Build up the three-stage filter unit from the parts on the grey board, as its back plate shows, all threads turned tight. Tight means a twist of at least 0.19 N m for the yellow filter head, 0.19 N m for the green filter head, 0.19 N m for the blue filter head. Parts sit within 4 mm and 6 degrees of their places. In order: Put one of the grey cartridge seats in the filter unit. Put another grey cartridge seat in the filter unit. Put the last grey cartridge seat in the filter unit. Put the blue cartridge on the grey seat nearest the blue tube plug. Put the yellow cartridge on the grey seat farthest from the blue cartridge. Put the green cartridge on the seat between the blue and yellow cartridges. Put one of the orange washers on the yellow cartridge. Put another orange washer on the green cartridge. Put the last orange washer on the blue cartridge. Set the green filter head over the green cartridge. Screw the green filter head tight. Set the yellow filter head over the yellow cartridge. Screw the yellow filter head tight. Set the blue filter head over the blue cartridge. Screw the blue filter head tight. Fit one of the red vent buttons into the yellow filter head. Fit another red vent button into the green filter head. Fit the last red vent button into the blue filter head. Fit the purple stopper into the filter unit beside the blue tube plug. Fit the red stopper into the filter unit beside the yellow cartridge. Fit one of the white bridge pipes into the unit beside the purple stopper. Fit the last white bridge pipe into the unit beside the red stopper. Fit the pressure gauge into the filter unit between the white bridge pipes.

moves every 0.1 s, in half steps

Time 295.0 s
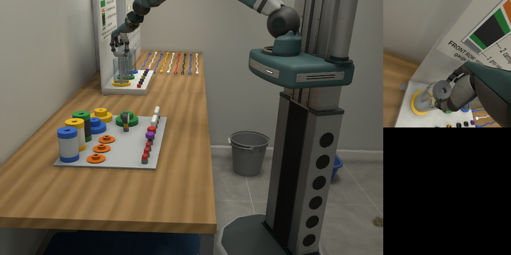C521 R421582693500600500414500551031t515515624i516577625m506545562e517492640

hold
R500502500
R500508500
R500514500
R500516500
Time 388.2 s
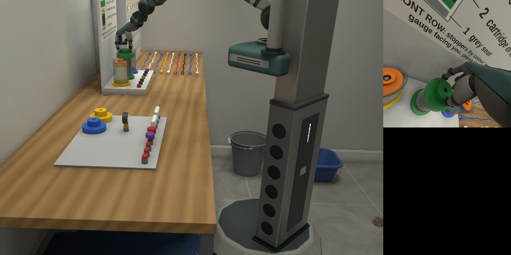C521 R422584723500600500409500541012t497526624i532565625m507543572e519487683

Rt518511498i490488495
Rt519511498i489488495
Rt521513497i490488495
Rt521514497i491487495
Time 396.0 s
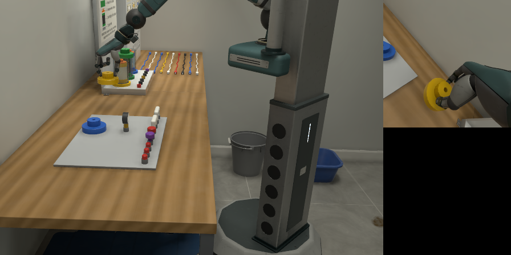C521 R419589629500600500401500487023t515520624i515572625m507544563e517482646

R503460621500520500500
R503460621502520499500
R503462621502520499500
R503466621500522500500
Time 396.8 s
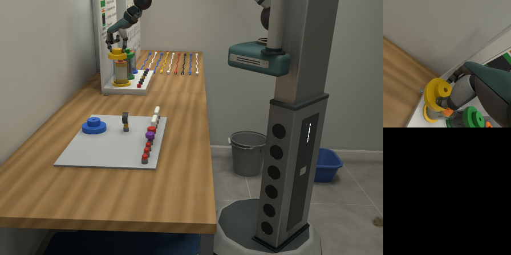C521 R420575680500600500402500518023t515520624i514572625m507545563e523476665

R503502575500512500500
R503506554500508500500
R502506538500506500500
R501504519
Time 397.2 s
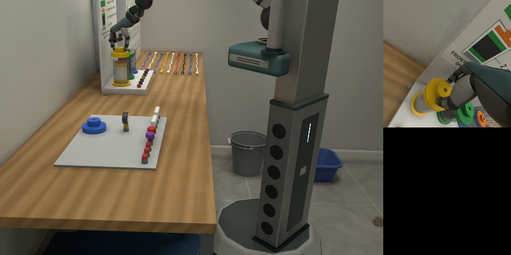C521 R421577692500600499403500525023t515520624i514572625m507545563e522477670

hold
hold
hold
R501512502501500502500
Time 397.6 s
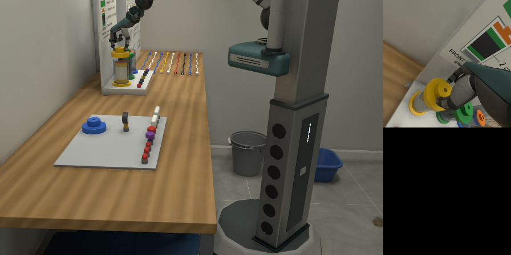C521 R421577693500600500403500526023t515520624i514572625m507545563e522477670

R503522501
R503524501
R500518500
R500510500
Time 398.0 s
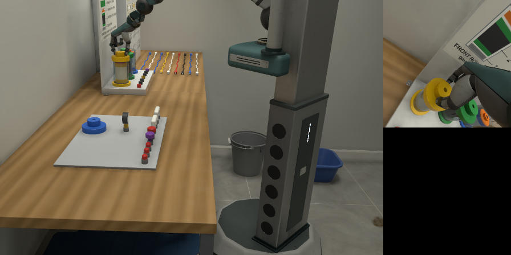C521 R421582693500600500403500525023t515520624i515572625m507545563e521479671

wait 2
Rt500508499i501492499
Rt500501500i500500501
Rt500498500i500502500
Rt500496500i500504500
Rt500491500i500510500m500499503
Rt500491500m500499506
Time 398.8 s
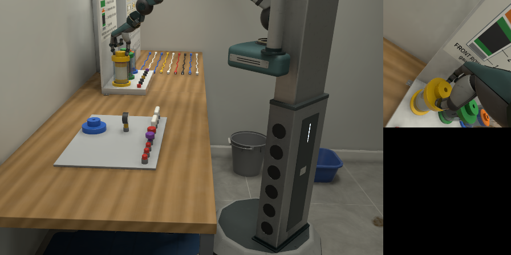C521 R421582693500600500403500526031t515515624i514578626m507545564e521479671

Rt500495500
Rm500500506
Rm500500506
Ri501500500
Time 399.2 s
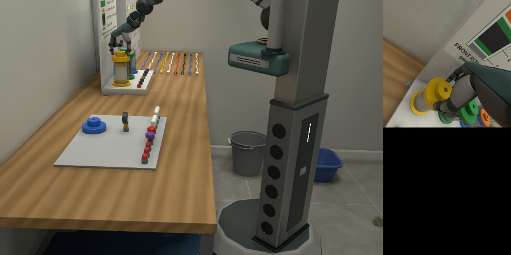C521 R421582693500600500403500526038t515510624i514583626m507544572e521479671

R508498497
R522494493
R529492497
R528496510500502500500
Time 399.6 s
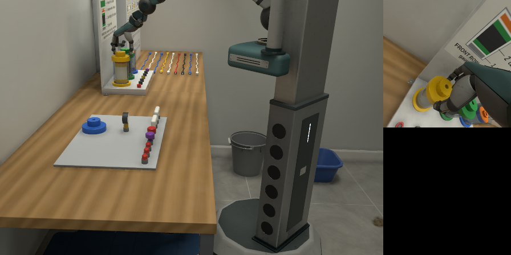C521 R425581692499600500403499525040t515510624i515587626m507544574e523477670

R529500517500504500500
R533500513i499492500
R536500502i499488500
R533500487i501485500
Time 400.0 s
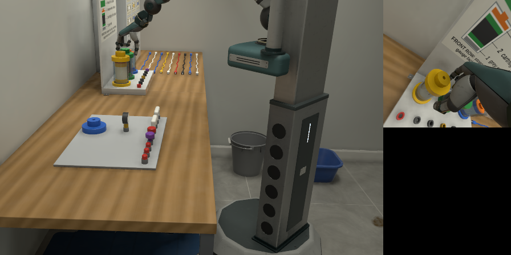C521 R430581695499600500404499528043t515510624i512594624m507544574e526474671

R526500475499498498500i503483501
R517500461501494497500i504482501
R502500453502490499500i505484500
R483504451502490499500
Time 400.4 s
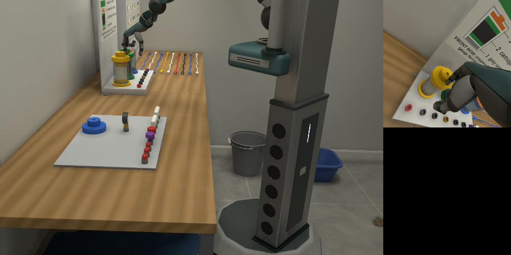C521 R435581691499600500403499526033t515510624i515572625m507544574e528471669

R472504466500492500500i502503500
R468504485i501508501
R467504498i500512502
R468504510i499517502
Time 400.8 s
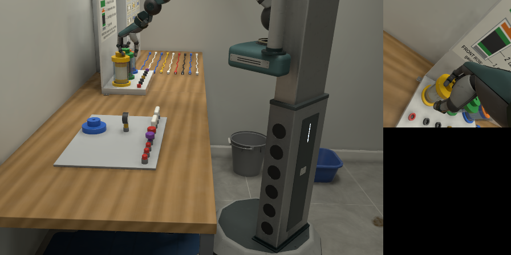C521 R429581686499600500403499523030t515510625i518566624m507544574e525474668

R472504526500502500500i498521502
R483504539499506498500i497522501
R500504546499508498500i495519500
R514504539i495506499
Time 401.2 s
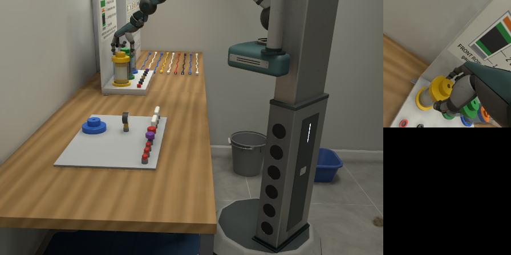C521 R426581691500600500403500525042t515510625i517592625m507544574e523476670

R523502523500506500500i496500499
R527500511i498496500
R528502502i499493501
R532500493i500488501
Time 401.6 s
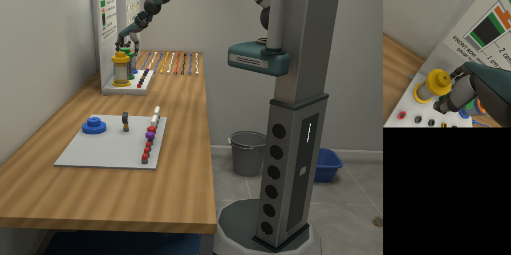C521 R430582694500600500404500528045t515510624i512597624m507544574e526474671

R527500479500498500500i502485501
R516502467500494500500i504482502
R503502454502492499500i504480502
R487502446502488499500i505480501
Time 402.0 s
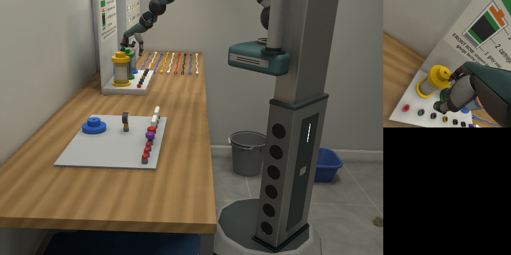C521 R435582694499600499404499528040t515510624i512586625m507544574e528472670

R470504443i505487500
R458506456501490497500
R463506489i501508501
R469504512500498500500i500512502
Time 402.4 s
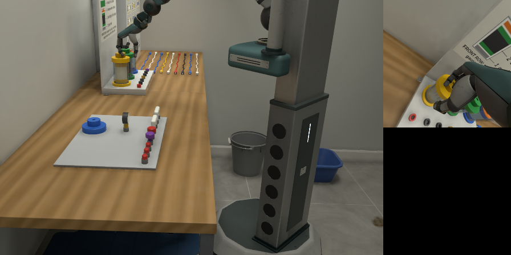C521 R429582686500600500403500523029t515510625i518565624m507544574e525474668

R474504523500502500500i499517502
R480504535500504500500i497523502
R491504540500506500500i495525501
R502506538i493521500
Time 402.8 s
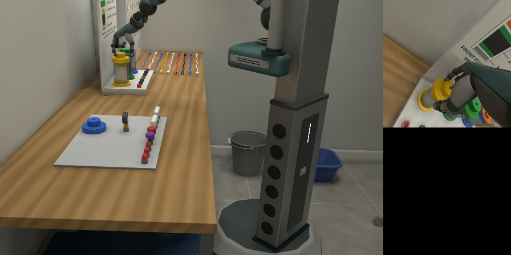C521 R425582689500600501403499524040t515510625i519587626m507544574e523476669

R505504518i494507499
R500498500i497501499
R498498497500500500500i499494500
Ri501491501
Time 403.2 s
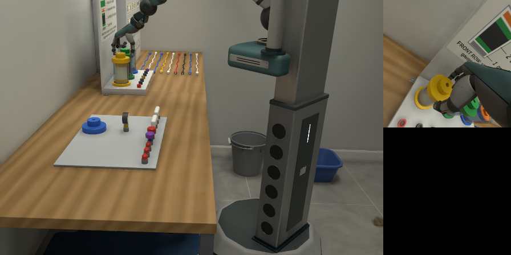C521 R425582691500600500403500525043t515510624i513592624m507544574e523477670

R502500503i502491501
R508502509500502500500i502491501
R517502518i501490500
R526502516500504500500i500489500
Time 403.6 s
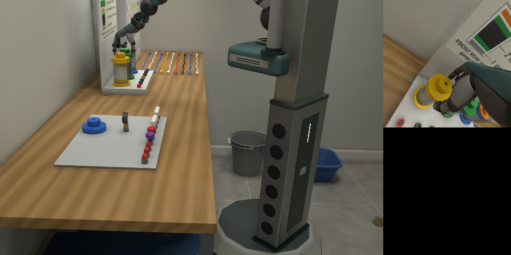C521 R426582693499600501403499526042t515510624i515590625m507544574e523476671

R533502509i500487500
R534502496i501485500
R530502484i503484500
R524502471501496497500i504483500
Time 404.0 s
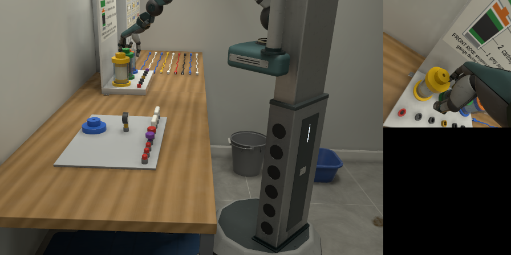C521 R432583695499600500404499528041t515510624i512588625m507544574e526473671

R514502461501494497500i505484500
R500502454501492497500i505487500
R487504456502490499500i503497501
R478504471i502505502
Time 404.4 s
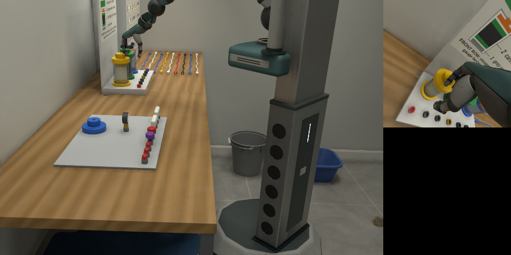C521 R434583688499600500403499524030t515510625i517568624m507544574e527472668

R475504481499494498500i500509502
R483504475499494498500i500513501
R488504469500494500500i499516501
R479500483i499512500
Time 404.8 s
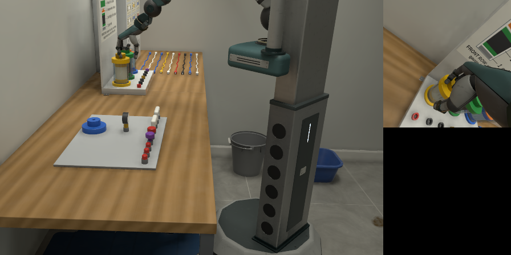C521 R430583683500600500402500521036t515510625i517579626m507544574e525474667

R463498503i498505500
R460500520500502500500
R465502531500504500500i499499500
R479502541500506500500
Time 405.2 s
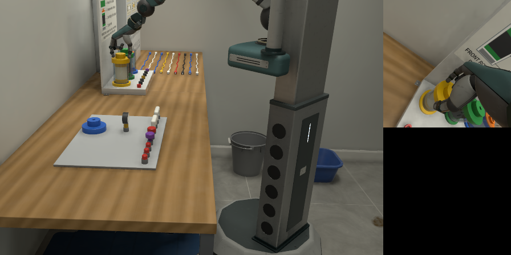C521 R422583687500600500402500522039t515510624i515584626m507544574e521478668

R492504544500508500500
R496502529
hold
R501500502
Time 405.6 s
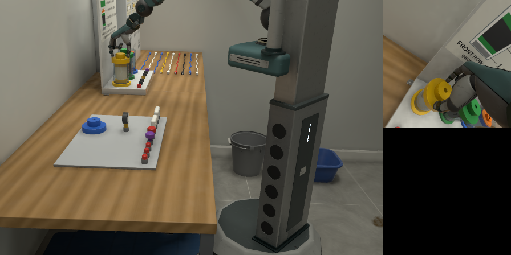C521 R421584693500600500403500525038t515510624i515584626m507544574e520480671

hold
hold
hold
Rt500504500i500496500
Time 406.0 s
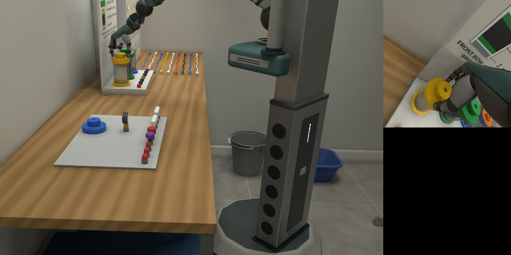C521 R421584693500600500403500525038t515510624i515583626m507544574e520480671

hold
Rt500504500i500496500
Rt500504500i500495500
Rt500504500i500495500
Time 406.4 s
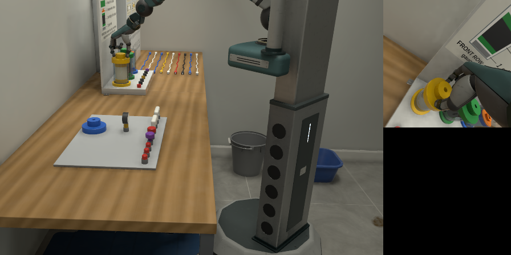C521 R421584693500600500403500525030t515515624i515577626m507544574e520480671

Rt500504500i500494500
Rt500504500i500494500
Rt500504500i500493500
Rt500501500i500497499
Rt501506499i501492498m500500499
Rt501513498i501486497m500500497
Rt501516497i502483496
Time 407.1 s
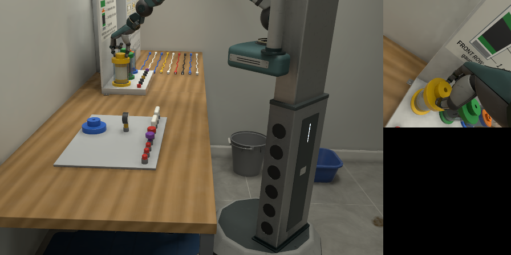C521 R421584693500600500403500525024t515519624i515572625m507544573e520480671

Rm500500497
Rt502516497i502482496m500500497
Rm500500497
Rm500500497
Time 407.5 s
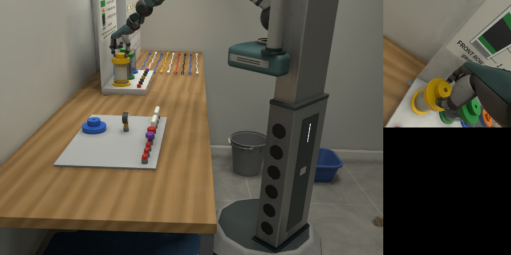C521 R421584693500600500403500525023t515519624i515572626m507544568e520480671

hold
Rm500500497
hold
Rm500500497
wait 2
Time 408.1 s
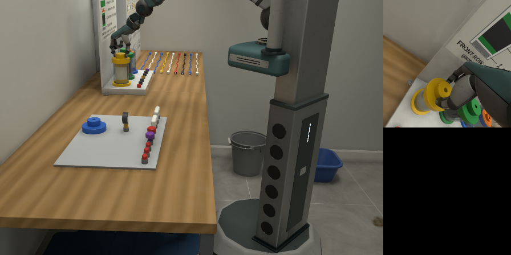C521 R421584693500600500403500525023t515519624i515572626m507544564e520480671

Rm500501499
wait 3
Rt501509498i501492498m500500501
Rt500496500i500504500m500500502
Rt498495500i502504500m500499503
Rt491497500i508502500m500499503
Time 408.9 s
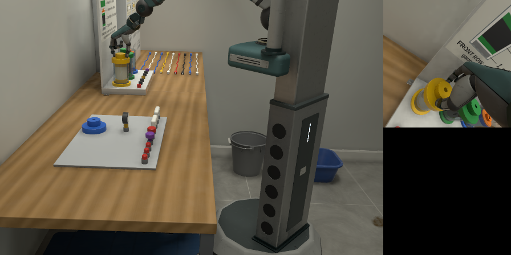C521 R421584693500600500403500525029t514516624i517575626m507544565e520480671

Rt484503500i515497500
Rt482508500i518493500m500500502
Rt487509500i512491500
Rt498512500i503489499m500500502
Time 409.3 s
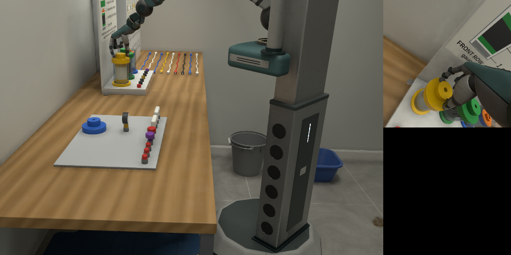C521 R421584693500600500403500525018t494522624i535568626m507544568e520480671

Rt508516500i494485497
Rt512517499i491484496
Rt514511500i491487496
Rt514510500
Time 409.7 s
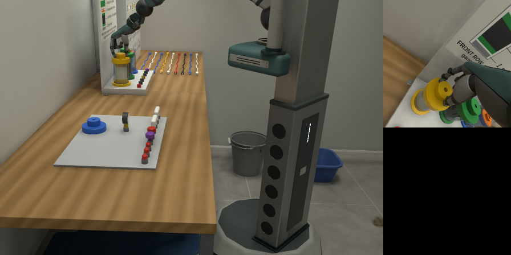C521 R421584693500600500403500525013t498527625i533565626m507544569e520480671

Rt515510499i491487496m500500501
Rt515512498i490487495
Rt516513497i490487495
Rt516514496i490486495
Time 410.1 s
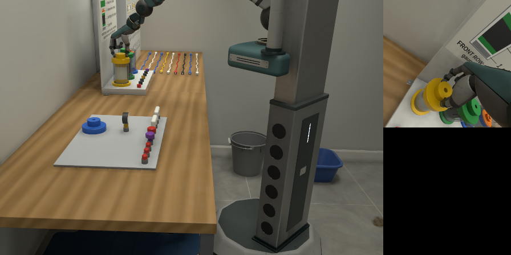C521 R421584693500600500403500525019t504522625i525569626m507544570e520480671

Rt516516496i491485495
Rt515517496i493484496
Rt514518496
Rt509499500i496502500
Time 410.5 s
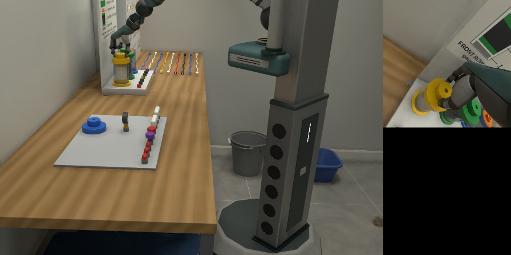C521 R421584692500600500403500524023t509520624i516571626m507544570e520480671

Rt508496500i497505500
Rt506495500
Rt496497500i504503500
Rt486501500i513499500
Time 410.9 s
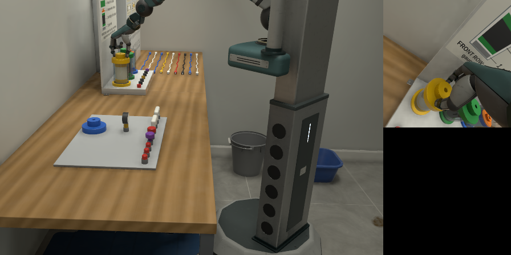C521 R421584693500600500403500525030t513515625i517576626m507544570e520480671

Rt480506500i520494500
Rt482509499i517492499
Rt492511500i508490499
Rt503514500i497487498
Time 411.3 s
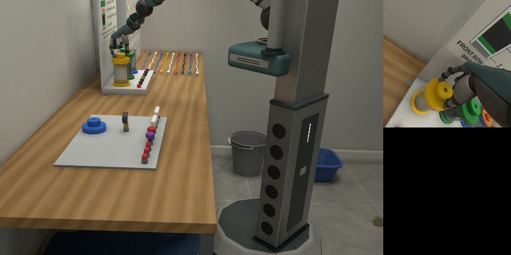C521 R421584693500600500403500525015t494525624i535566625m507544570e520480671

Rt511517500i491483497
Rt515512500
Ri491487496
Rt515511499
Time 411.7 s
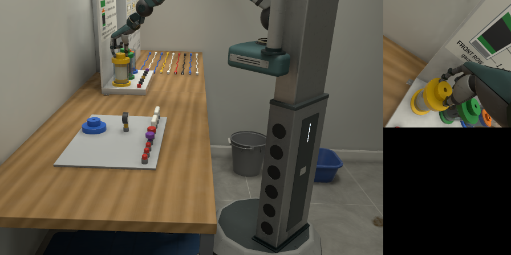C521 R421584693500600500403500525013t497527624i532565626m507544570e520480671

Rt516511499i490487495
Rt518511498i490488495
Rt520512498i490488495
Rt521513497i490487495
